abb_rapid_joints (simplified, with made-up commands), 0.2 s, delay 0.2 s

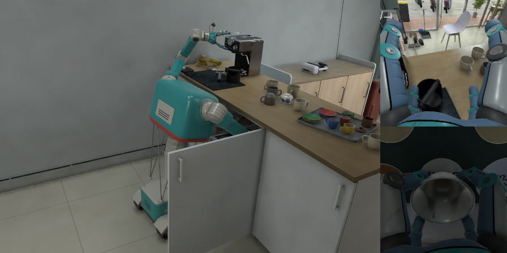R joints 56 17 13 66 8 -109 -42, 604 -344 517, 0 0 -100, 77 64 0, 53, tips 0 -35 122, 34 0 123, 0 32 122, -33 0 123. L joints 110 66 -22 114 -111 82 5, 492 161 1171, 87 -48 -14, -22 -62 75, 126, tips 0 73 123, 73 0 123, 0 -73 123, -73 0 123. Torso joints 154. Base. Camera -1033 -1632 1618, 51 74 -43, 83 -56 3
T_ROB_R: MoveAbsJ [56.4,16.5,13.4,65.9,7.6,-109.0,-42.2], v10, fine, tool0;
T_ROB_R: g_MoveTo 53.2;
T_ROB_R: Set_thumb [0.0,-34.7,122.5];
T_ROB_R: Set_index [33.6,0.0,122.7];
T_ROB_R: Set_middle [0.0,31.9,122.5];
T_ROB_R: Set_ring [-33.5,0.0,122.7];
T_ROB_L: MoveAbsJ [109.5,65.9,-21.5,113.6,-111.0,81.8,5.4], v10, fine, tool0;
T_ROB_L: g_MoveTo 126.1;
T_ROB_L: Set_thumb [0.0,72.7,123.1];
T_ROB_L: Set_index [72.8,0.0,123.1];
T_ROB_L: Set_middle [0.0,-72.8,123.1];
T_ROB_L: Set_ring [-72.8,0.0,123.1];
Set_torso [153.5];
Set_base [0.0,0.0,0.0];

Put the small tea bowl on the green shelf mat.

T_ROB_R: MoveAbsJ [56.0,16.4,13.3,65.2,7.6,-107.9,-42.3], v20, fine, tool0;
T_ROB_R: g_MoveTo 38.5;
T_ROB_R: Set_thumb [0.0,-21.2,118.5];
T_ROB_R: Set_index [13.6,-2.0,115.8];
T_ROB_R: Set_middle [0.0,13.2,116.2];
T_ROB_R: Set_ring [-13.5,-2.0,115.7];
T_ROB_L: MoveAbsJ [109.5,65.8,-21.6,113.5,-111.1,81.7,5.4], v10, fine, tool0;
